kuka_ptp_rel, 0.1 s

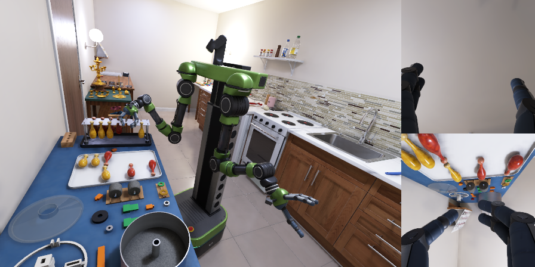R joints 31 0 144 43 -84 -141, 475 -233 211, 45 72 -53, -87 47 -10, 29, tips 0 -24 145, 12 23 147, -12 23 147. L joints 78 -8 131 1 -69 0, 192 731 167, 22 97 8, 2 8 -100, 126, tips 0 75 145, 12 -74 147, -12 -74 147. Torso joints 500. Base. Camera 864 795 652, -65 -66 -39, -75 65 15

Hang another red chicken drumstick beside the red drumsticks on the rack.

R: PTP_REL {A1 -4.66, A2 0.20, A3 -0.70, A4 -6.00, A5 0.25, A6 -0.57}
R: GRIP(29.3)
